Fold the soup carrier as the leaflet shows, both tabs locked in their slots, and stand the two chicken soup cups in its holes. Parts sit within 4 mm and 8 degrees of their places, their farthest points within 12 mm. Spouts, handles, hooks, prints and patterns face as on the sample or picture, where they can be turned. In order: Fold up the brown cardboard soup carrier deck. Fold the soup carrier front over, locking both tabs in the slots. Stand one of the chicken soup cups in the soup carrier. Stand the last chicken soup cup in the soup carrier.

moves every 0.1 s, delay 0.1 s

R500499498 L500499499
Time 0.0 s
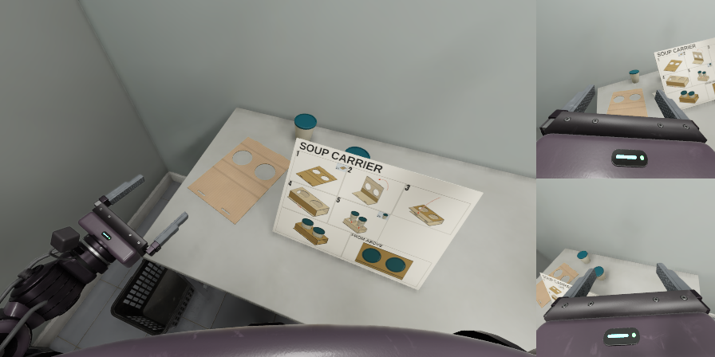C554 R622554320499550587600502500110e612548191 L445602316557507582578528443110e366539235

B500504497
B499514489
L498500498 B498528478
B498541469
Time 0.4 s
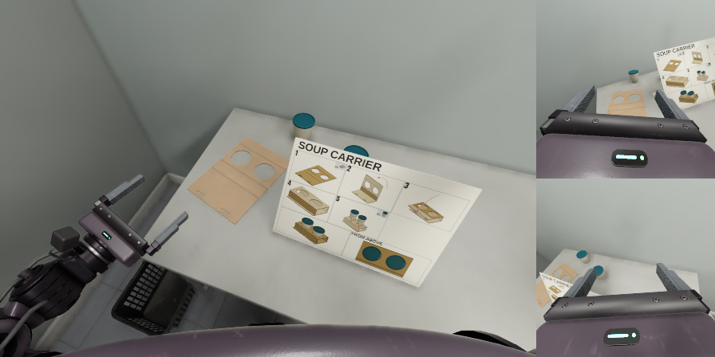C554 R621555320499550587600503500110e609548191 L444601316557508582578528443110e363538234

B498549463
B497552460
B497552461
R504502501 B498547464
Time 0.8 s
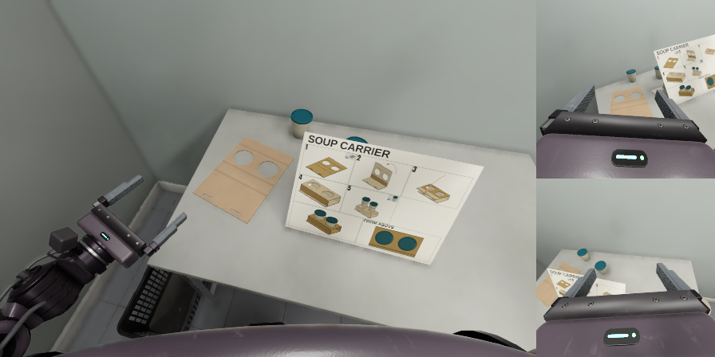C554 R622553320499550587600501500110e613548192 L445602316557507582578527443110e367538235

B499538470
B499526479
B499513489
hold
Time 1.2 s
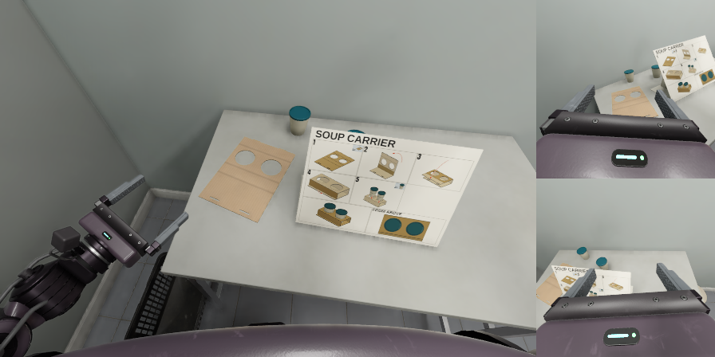C554 R623554320499550587600501500110e614548191 L446602316557507582578527443110e368539235

hold
hold
hold
hold
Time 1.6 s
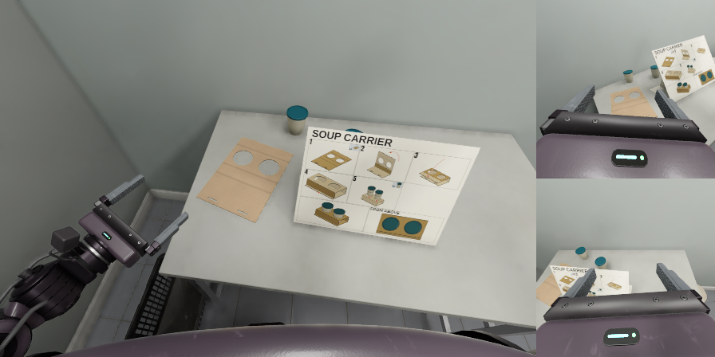C554 R622554320499550587600502500110e611548191 L445602316557507582578528443110e365538235

hold
hold
hold
hold
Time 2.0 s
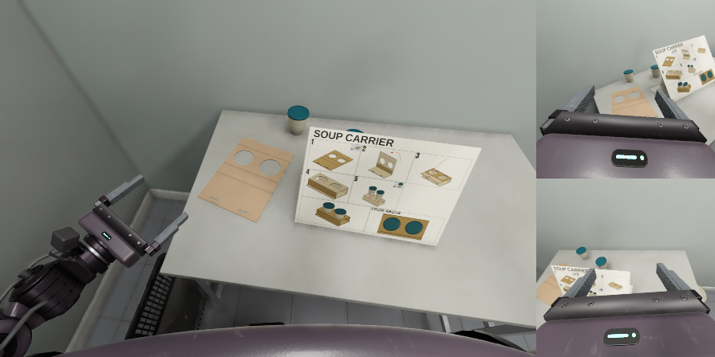C554 R622554320499550587600502500110e612548191 L445602316557507582578528443110e366538235

R493502503500497501500 L504503506498500500460
R482505508499494502500 L509507515495499501460
R468509517498490502500 L514512527492499502460
R457514522497487503460 L519517536490498502460
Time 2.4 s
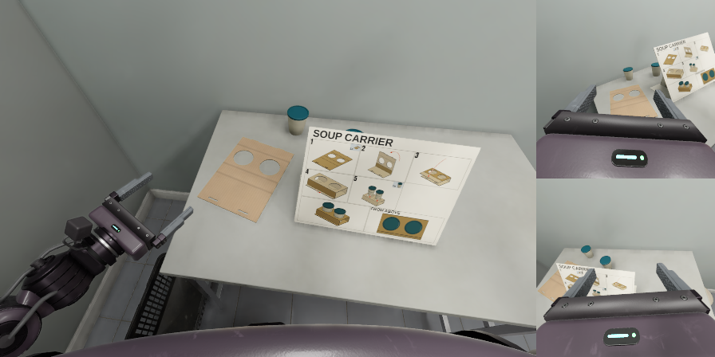C554 R612557326488552585599505512110e615548196 L450606326556516581578524442083e365545235

R454523514497489501460 L522519540488498502460
R456529501497492499460e502502504 L523519540488498502471
R456531494497491498500e502504502 L522519539488497502500
R456531492496488497500 L521519539488496503500
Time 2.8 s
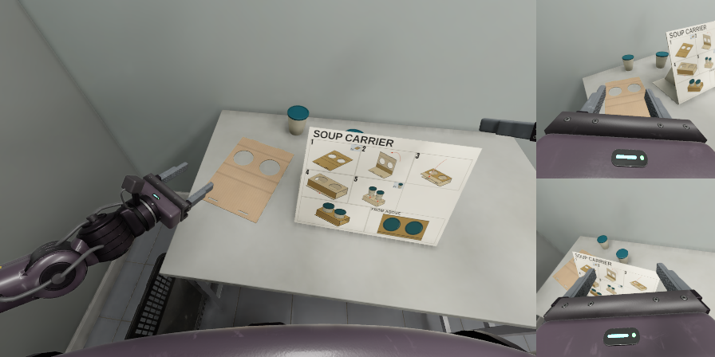C554 R592571327476556579596504526089e617548199 L461615344552532580580516442053e369571238

R456532494496487496460 L522518540488496503500
R456533495496486497460 L523519540487497502500
R456533495496486497463 L523519540488497502500
R456533494497486497500e510499522 L522519540488496503500
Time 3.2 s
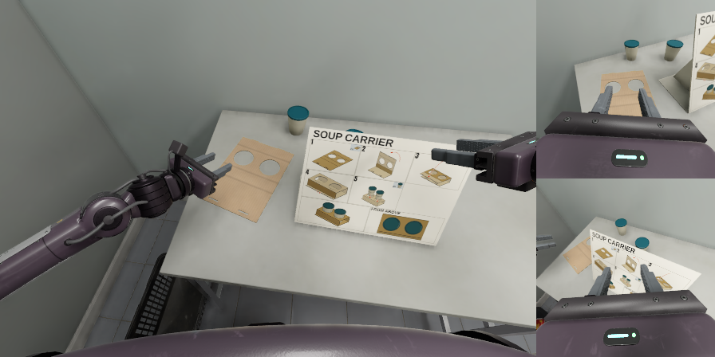C554 R574584326465562570590502543038e620546205 L470623360547546576582509444047e381591254

R455532493498485498500 L522518539488496503500
R455531493498485499500 L522517538489495503500
R456531494498486499500 L522518538489495503500
R456531494499486500500 L522519538489495503500
